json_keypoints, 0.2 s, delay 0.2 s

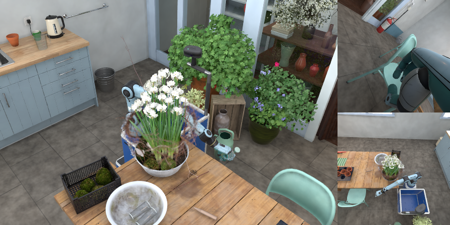R -8 745 694, 8 38 -92, -56 78 27, 7, tips 21 38 128, 21 74 130, 7 52 88, -11 48 78, -25 46 71. Camera 1387 1599 2360, -54 -58 -61, -73 69 0
{"arm": {"points": [-17.0, 699.6, 804.9, -0.4, 734.3, 690.5, -15.4, 755.1, 697.7], "thumb": [20.6, 38.3, 128.1], "index": [21.2, 73.9, 129.8], "middle": [7.3, 51.6, 88.1], "ring": [-11.4, 47.6, 78.2], "little": [-25.1, 46.2, 70.9]}}

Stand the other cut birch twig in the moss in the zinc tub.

{"arm": {"points": [-10.7, 766.1, 793.6, 38.8, 811.1, 693.1, 26.5, 833.6, 700.6], "thumb": [20.5, 37.8, 128.2], "index": [21.2, 73.4, 130.2], "middle": [7.4, 51.8, 88.4], "ring": [-11.5, 47.6, 78.4], "little": [-24.8, 46.2, 70.9]}}
